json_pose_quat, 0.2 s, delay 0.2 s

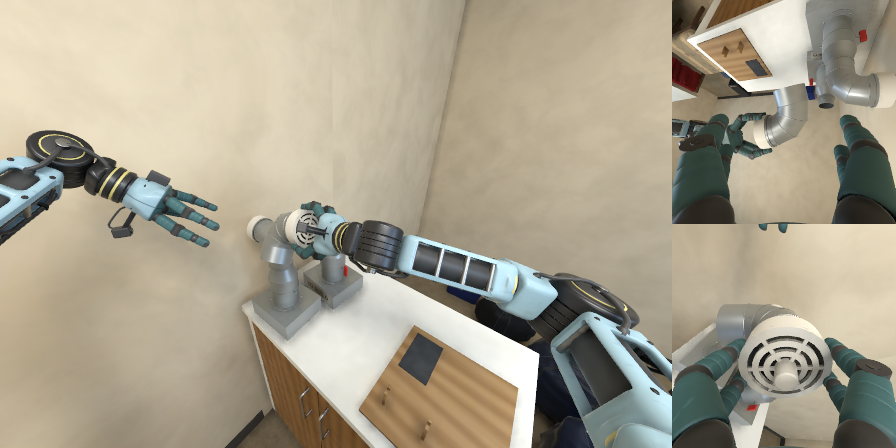R 602 -85 480, 88 39 -29, 43 -35 83, 76, tips 19 -45 130, 19 48 132, -19 47 132, -19 -45 132. L 620 123 519, 9 -76 -65, 97 21 -11, 112, tips 19 66 131, 19 -66 131, -19 -66 131, -19 66 131. Base. Head -16 28. Camera 144 -25 743, 84 -24 -48, -27 -96 0
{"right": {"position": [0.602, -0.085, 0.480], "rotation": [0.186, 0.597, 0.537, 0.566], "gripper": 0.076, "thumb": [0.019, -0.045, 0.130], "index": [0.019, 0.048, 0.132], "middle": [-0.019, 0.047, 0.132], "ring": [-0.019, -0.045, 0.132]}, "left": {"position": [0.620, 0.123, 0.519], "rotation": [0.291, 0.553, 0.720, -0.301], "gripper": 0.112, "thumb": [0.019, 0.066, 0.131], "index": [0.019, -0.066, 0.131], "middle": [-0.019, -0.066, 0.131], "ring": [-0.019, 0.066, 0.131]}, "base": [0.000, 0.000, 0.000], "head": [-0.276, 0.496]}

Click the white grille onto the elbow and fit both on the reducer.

{"right": {"position": [0.626, -0.106, 0.496], "rotation": [0.232, 0.563, 0.549, 0.572], "gripper": 0.061, "thumb": [0.018, 0.004, 0.116], "index": [0.020, -0.024, 0.095], "middle": [-0.018, -0.024, 0.095], "ring": [-0.018, 0.024, 0.096]}, "left": {"position": [0.619, 0.124, 0.519], "index": [0.019, -0.067, 0.131], "middle": [-0.019, -0.067, 0.131], "ring": [-0.019, 0.067, 0.131]}}
